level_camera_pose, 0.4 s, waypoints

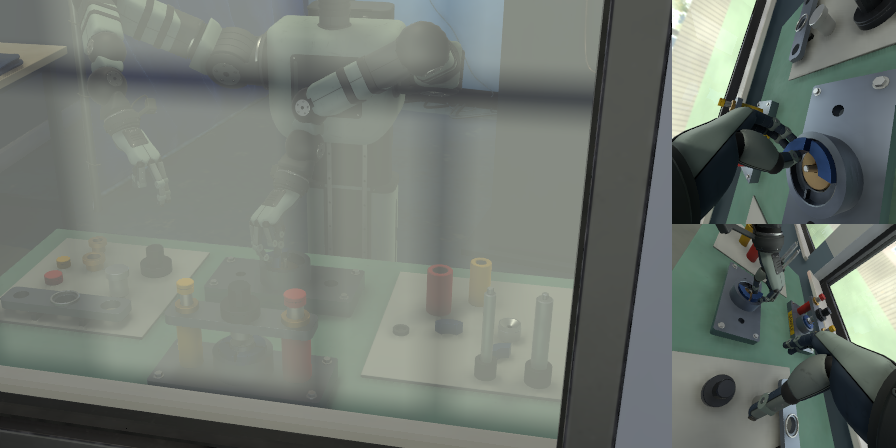R -342 671 1616, 0 100 0, 65 0 -76, 81, tips 13 -11 103, 20 89 104, 5 90 105, -8 34 55. L -121 763 1541, 9 98 -16, 70 5 71, 10, tips 13 -27 104, 20 -49 105, 5 -50 106, -9 -36 47. Base. Camera 844, 0 42 91, 100 1 0
R414668654500600500565500424081t500500500i500500500m500500500r500500500 L470691635509598484570505571010t500500500i500500500m500500500r500500500 B500500500

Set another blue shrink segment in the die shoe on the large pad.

R415668654 L469691635507599486574505567000t502484495i498507497m499507497
